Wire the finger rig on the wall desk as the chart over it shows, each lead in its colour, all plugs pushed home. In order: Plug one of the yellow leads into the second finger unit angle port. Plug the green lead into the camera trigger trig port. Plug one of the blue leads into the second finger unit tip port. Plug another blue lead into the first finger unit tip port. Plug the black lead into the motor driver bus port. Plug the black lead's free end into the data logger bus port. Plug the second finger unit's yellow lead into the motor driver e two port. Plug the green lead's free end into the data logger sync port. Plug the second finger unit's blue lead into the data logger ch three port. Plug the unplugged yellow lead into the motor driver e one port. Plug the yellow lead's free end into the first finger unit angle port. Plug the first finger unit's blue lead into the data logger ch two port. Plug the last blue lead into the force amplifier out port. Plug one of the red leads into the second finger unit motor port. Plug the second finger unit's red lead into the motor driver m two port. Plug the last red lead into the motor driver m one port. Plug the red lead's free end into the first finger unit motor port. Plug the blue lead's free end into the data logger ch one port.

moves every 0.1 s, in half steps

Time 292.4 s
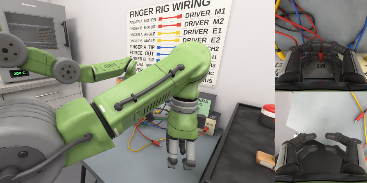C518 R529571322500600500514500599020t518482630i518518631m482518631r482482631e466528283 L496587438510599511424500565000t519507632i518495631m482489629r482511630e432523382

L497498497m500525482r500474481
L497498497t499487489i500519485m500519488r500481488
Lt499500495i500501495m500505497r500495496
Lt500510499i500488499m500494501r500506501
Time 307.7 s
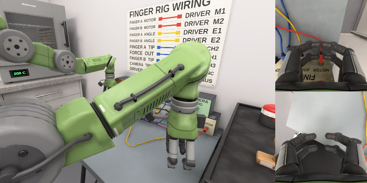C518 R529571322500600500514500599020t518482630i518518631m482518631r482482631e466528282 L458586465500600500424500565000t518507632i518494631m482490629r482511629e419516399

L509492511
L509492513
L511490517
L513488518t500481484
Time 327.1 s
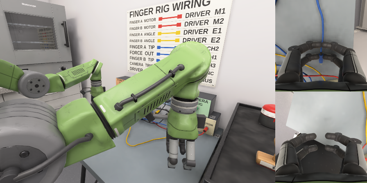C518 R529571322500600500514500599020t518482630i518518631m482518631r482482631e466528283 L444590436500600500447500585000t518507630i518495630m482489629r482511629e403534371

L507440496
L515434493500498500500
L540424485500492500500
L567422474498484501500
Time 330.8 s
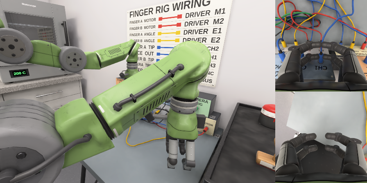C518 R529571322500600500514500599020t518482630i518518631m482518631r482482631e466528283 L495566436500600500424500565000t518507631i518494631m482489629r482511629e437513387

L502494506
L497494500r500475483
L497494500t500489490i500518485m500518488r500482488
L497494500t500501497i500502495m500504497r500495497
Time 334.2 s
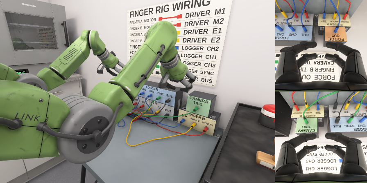C518 R547539386545572553424500565020t518482630i518518631m482518631r482482631e477531299 L478539444545572553424500565021t518518630i518482630m482482630r482518630e406536364

hold
R500500497
hold
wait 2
R486500475489498509500 L480502483489500509500
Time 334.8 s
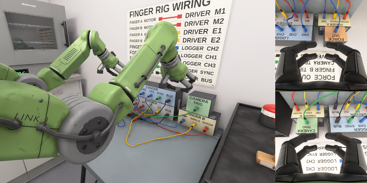C518 R547539386545572553424500565020t518482630i518518631m482518631r482482631e477531299 L478539444545572553424500565021t518518630i518482630m482482630r482518630e406536364

R473504452476498521500 L457504465476498521500
R460506429460500534500 L435506448463498534500
R450508414451500541500 L421508438453500543500
R445508408447500545500 L417508434447500545500
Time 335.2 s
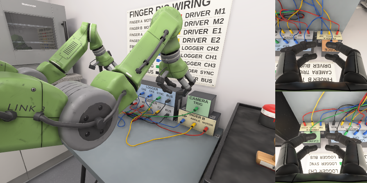C518 R539541372529590534424500564020t518482630i518518631m482518631r482482631e479524300 L466541435528590534424499565021t518518630i518482630m482482630r482518630e406529366

R446508409447500545500 L420506434445500544500
R454506424454500542500 L434504444454500539500
R466504445466500531500 L449504459465500530500
R483504470480502517500 L471504475479500518500
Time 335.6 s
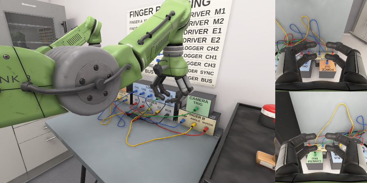C518 R530543356503600505423499564020t518482630i518518631m482518631r482482631e480510300 L452543423504600505424500565021t518518630i518482630m482482630r482518630e405512366

R494502490
hold
hold
hold
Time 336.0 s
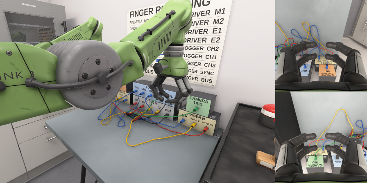C518 R529543355501600501424500565020t518482630i518518631m482518631r482482631e481509301 L451543422500600500424500565021t518518630i518482630m482482630r482518630e405509366

hold
hold
hold
hold
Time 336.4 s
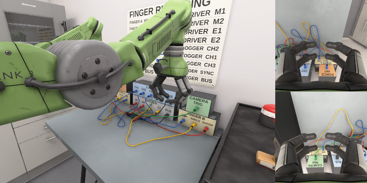C518 R529543355501600501424500565020t518482630i518518631m482518631r482482631e481509301 L451543422500600500424500565021t518518630i518482630m482482630r482518630e405509366

hold
hold
hold
hold
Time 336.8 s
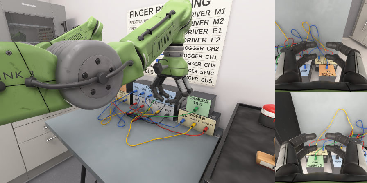C518 R529543355501600501424500565020t518482630i518518631m482518631r482482631e481509301 L451543422500600500424500565021t518518630i518482630m482482630r482518630e405509366

done
